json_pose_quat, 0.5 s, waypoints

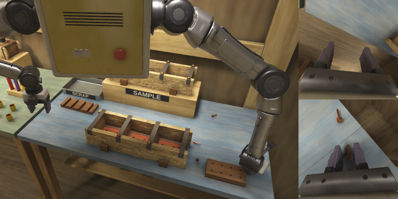R -42 -648 33, 48 -52 -71, -73 -68 0, 27. L 130 344 190, 0 0 -100, 0 -100 0, 61. Base. Camera -714 -141 888, 80 -2 -60, 0 -100 2
{"right": {"position": [-0.042, -0.648, 0.033], "rotation": [0.152, 0.846, -0.369, 0.352], "gripper": 0.027}, "left": {"position": [0.130, 0.344, 0.190], "rotation": [0.001, -1.000, -0.001, 0.000], "gripper": 0.061}, "base": [0.000, 0.000, 0.000]}

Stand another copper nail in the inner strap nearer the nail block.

{"right": {"position": [-0.041, -0.647, 0.023], "rotation": [0.152, 0.847, -0.371, 0.348], "gripper": 0.000}, "left": {"position": [0.129, 0.344, 0.191]}}
